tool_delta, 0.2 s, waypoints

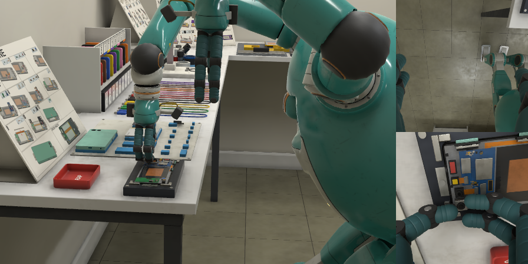R -108 465 1458, 0 100 -1, -13 -1 -99, 5, tips 0 -13 130, 12 11 131, -12 7 130. L 24 213 1088, 0 100 0, 9 0 100, 126, tips 0 75 145, 12 -74 147, -12 -74 147. Base. Camera 1251, 1 26 96, 100 -2 0

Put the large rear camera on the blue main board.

R500499507500500500496t500502500i500497499m500501500 L501500500 B500500500
